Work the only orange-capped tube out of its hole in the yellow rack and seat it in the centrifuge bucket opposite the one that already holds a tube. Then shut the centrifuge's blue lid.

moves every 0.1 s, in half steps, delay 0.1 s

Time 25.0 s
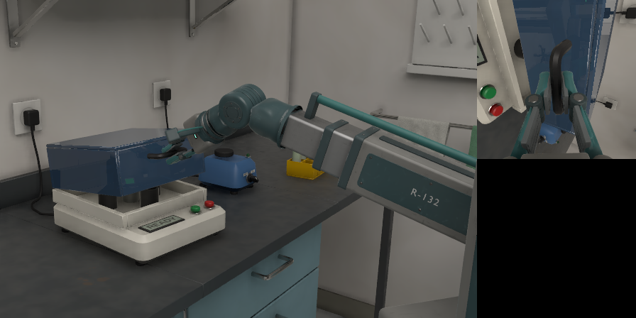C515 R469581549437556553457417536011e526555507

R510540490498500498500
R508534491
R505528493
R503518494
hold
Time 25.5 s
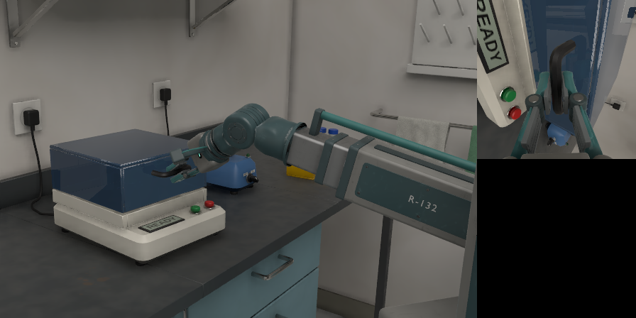C515 R471590548437556553457417536011e529563505

hold
R500500498498498498534
hold
hold
hold
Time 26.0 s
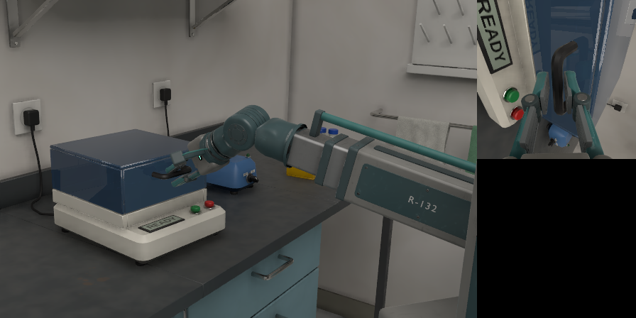C515 R472590547437557552456418536029e529563505

hold
hold
R502498498
R515486486
R531470473
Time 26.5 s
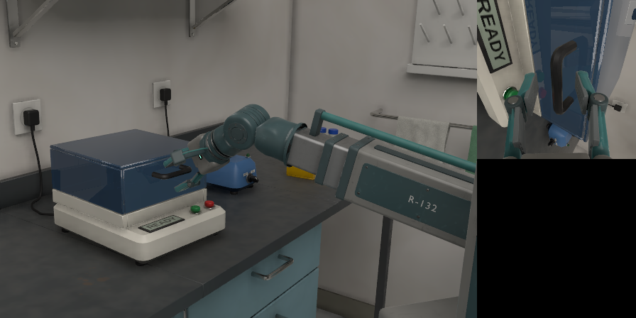C515 R472590547437558552455418536045e529562505

R544448461
R549434458
R546424460
R543422465
R534430472
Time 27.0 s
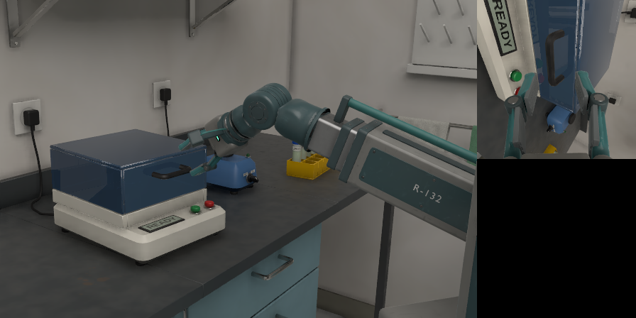C515 R481577539437558552455418536045e537554499

R526444479
R514468488
hold
R500498500
hold
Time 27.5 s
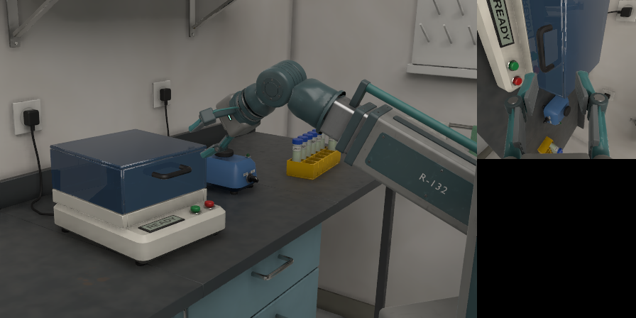C515 R486568535437558552455418536045e542545495

hold
hold
hold
hold
hold
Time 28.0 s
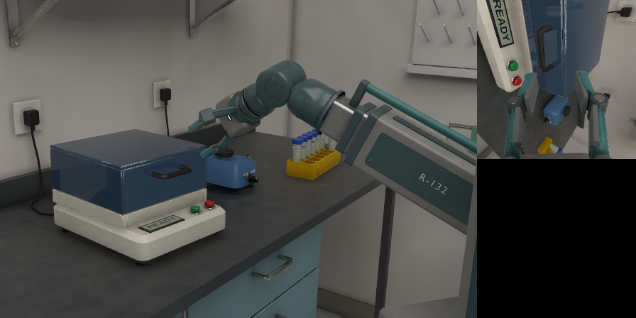C515 R486568535437558552456418536045e542545495

hold
hold
hold
hold
hold
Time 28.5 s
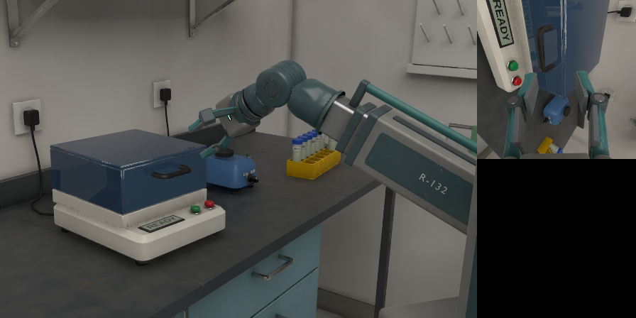C515 R486568535437558552456418536045e542545495

done
